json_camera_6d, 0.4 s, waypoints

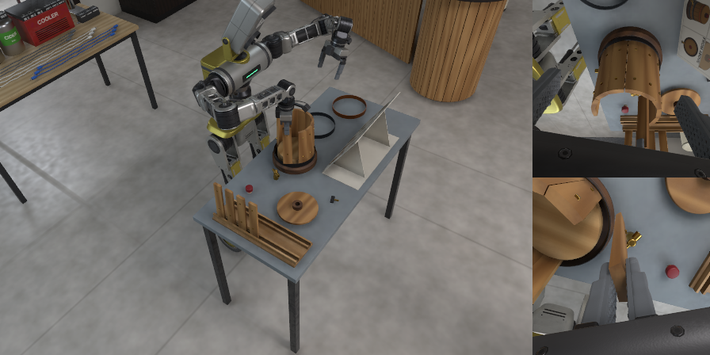R 88 -198 1861, 5 71 70, -9 70 -71, 11. L 279 -478 1963, -23 79 57, 54 59 -60, 110. Base. Camera 1499, -6 -68 -73
{"right": {"position": [0.088, -0.198, 1.861], "rotation": [0.995, 0.022, -0.099, -0.086, 0.701, -0.708], "gripper": 0.011}, "left": {"position": [0.279, -0.478, 1.963], "rotation": [0.807, -0.170, 0.565, 0.543, 0.590, -0.597], "gripper": 0.110}, "base": [0.000, 0.000, 0.000]}

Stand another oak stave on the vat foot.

{"right": {"position": [0.115, -0.215, 1.881], "rotation": [0.997, -0.002, -0.074, -0.051, 0.708, -0.705], "gripper": 0.000}, "left": {"position": [0.279, -0.477, 1.962], "rotation": [0.807, -0.169, 0.566, 0.543, 0.589, -0.599], "gripper": 0.110}, "base": [0.000, 0.000, 0.000]}
